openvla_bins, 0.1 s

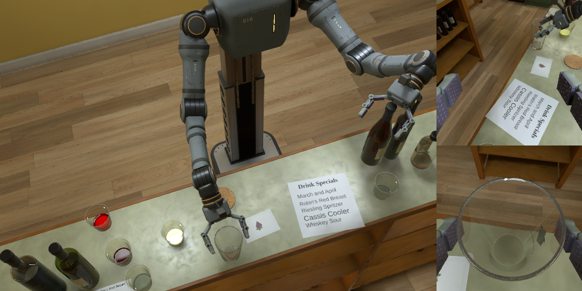R 38 314 1375, 36 93 10, -91 38 -17, 106. L 457 -52 1257, -62 79 1, -69 -55 46, 106. Camera 2504, -8 -55 -83

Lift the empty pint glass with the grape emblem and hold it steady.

128 128 128 128 128 128 183 128 128 128 128 128 128 255
